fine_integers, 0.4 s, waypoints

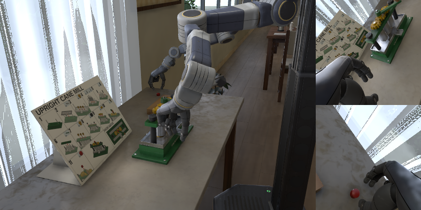R 593 -396 50, 0 0 -100, 98 18 0, 35, tips 15 22 124, 24 72 125, 6 72 126, -10 40 66, -22 39 60. L 395 508 212, -2 -2 -100, -66 75 0, 34, tips 15 -23 124, 23 -72 125, 6 -71 125, -10 -40 66, -21 -39 60. Base. Camera 328 1286 622, 15 -92 -37, -99 -14 -3
59327,-39618,4967,20057,24175,32,3525,1485,2169,12414,2361,7193,12535,597,7195,12554,-976,4031,6599,-2158,3893,5994,39539,50762,21179,10946,-29165,201,3408,1534,-2253,12412,2337,-7178,12499,619,-7144,12515,-998,-4049,6616,-2113,-3940,5961,0,0,0

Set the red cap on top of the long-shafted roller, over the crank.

59319,-39562,4998,20058,24178,36,3510,1518,2191,12487,2419,7216,12583,595,7213,12560,-977,4032,6607,-2139,3894,6002,37797,57768,20308,11634,-29151,112,3401,1523,-2267,12413,2351,-7235,12478,622,-7138,12518,-1001,-4047,6625,-2174,-3950,5916,-1,-1,-5
